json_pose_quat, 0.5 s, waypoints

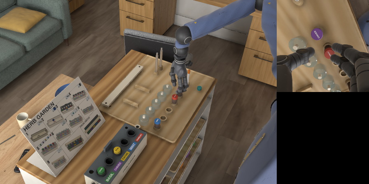R 664 -412 114, 0 1 -100, -83 56 1, 38, tips 0 -31 176, 15 30 178, -15 30 178. Base. Camera 131 930 1407, 37 -63 -68, -86 -51 0
{"arm": {"position": [0.664, -0.412, 0.114], "rotation": [0.001, 0.467, -0.884, -0.004], "gripper": 0.038, "thumb": [0.000, -0.031, 0.176], "index": [0.015, 0.030, 0.178], "middle": [-0.015, 0.030, 0.178]}, "base": [0.000, 0.000, 0.000]}

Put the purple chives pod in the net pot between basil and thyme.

{"arm": {"position": [0.660, -0.454, 0.101], "rotation": [0.005, 0.469, -0.883, 0.001], "thumb": [0.000, -0.031, 0.177]}, "base": [0.000, 0.001, 0.000]}
